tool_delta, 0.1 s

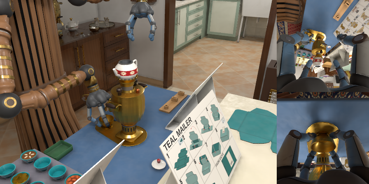R -185 765 1189, 32 92 -21, 94 -28 22, 67, tips 0 -43 178, 44 -1 178, 0 44 178, -43 0 178. L 8 364 1396, -3 93 -38, 77 26 58, 130, tips 0 75 179, 74 0 179, 0 -74 179, -74 0 179. Base. Camera 1504, -1 45 89, 100 2 0

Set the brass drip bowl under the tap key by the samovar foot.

R501499502500500500485t500503499i496501499m500496499r504500499 L500500500500500500501t500500500i501500500m500500500r500500500
